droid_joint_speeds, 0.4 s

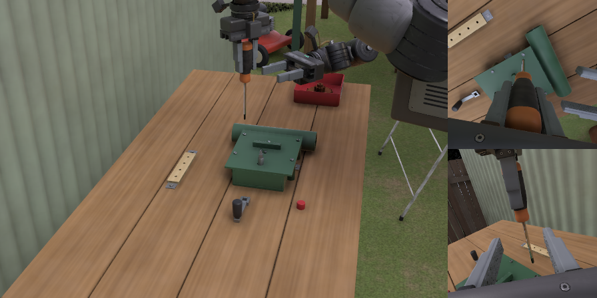R joints 63 50 -110 110 29 11 -120, 511 -99 199, 40 92 0, 92 -40 0, 54. L joints 111 -10 -118 72 -68 32 -32, 545 -19 240, -5 3 -100, -40 -91 -1, 29. Torso joints 803. Base. Camera -109 1059 721, 48 -72 -49, -83 -55 -1

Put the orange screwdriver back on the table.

[0.04, -0.33, 0.13, -0.14, -0.10, -0.23, 0.08, 0.51, 0.00, 0.00, 0.00, 0.00, 0.00, 0.00, 0.01, 1.00, 0.000, 0.000, 0.000, 0.000]
